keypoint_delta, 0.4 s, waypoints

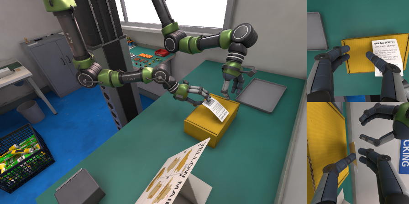R 187 440 519, 91 19 -37, 17 -98 -10, 5, tips 0 -12 145, 12 9 147, -12 10 146. L 300 430 531, 14 98 -10, -81 5 -59, 38, tips 0 28 145, 12 -27 147, -12 -27 147. Base. Camera 602, -8 63 77, 99 12 0

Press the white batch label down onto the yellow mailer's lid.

R500504499492531507501506500t500491501i500505500m500505500 L484512482496501498503500503t500500500i500500500m500500500
